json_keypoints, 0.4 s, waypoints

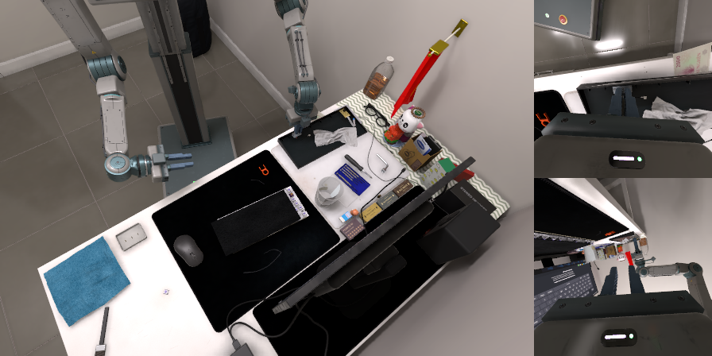R 430 10 886, -10 96 -28, -99 -6 16, 20. L 317 439 791, 1 1 -100, -14 99 1, 4. Camera 952 102 1720, -43 16 -89, 23 97 6
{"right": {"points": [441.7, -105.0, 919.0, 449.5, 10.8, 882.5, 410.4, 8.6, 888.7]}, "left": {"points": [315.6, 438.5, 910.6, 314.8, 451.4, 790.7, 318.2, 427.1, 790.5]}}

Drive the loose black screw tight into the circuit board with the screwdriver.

{"right": {"points": [442.0, -104.1, 919.0, 450.2, 11.6, 882.5, 411.1, 9.3, 888.1]}, "left": {"points": [314.4, 437.2, 904.3, 322.7, 443.8, 784.3, 307.4, 430.9, 784.3]}}
